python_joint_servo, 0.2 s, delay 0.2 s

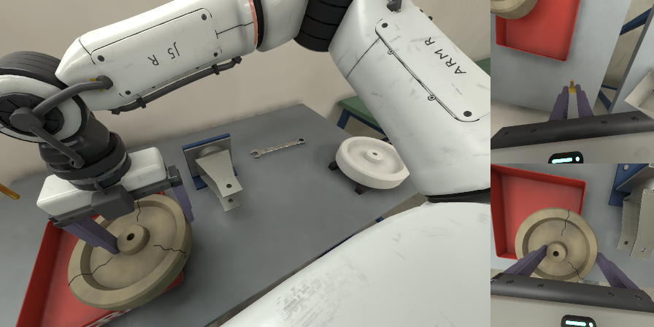R joints 117 5 -103 99 -64 77 90, 354 45 122, -1 0 -100, -3 -100 0, 124. L joints 106 32 -93 48 -84 103 37, 600 321 186, 0 0 -100, -34 94 0, 18. Torso joints 329. Base. Head -29 46. Camera 142 -38 450, 62 -33 -71, -48 -88 0
right.servo_j([2.049, 0.083, -1.797, 1.734, -1.112, 1.337, 1.573])
right.gripper.move(0.124)
left.servo_j([1.842, 0.552, -1.619, 0.841, -1.460, 1.794, 0.646])
left.gripper.move(0.018)
torso.move(0.329)
base.move(0.000, 0.000, 0.000)
head.move(-0.497, 0.795)

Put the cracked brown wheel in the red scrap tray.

right.servo_j([1.991, -0.114, -1.785, 1.396, -1.109, 1.386, 1.458])
right.gripper.move(0.114)
left.servo_j([1.843, 0.555, -1.618, 0.847, -1.460, 1.794, 0.650])
left.gripper.move(0.000)
torso.move(0.330)
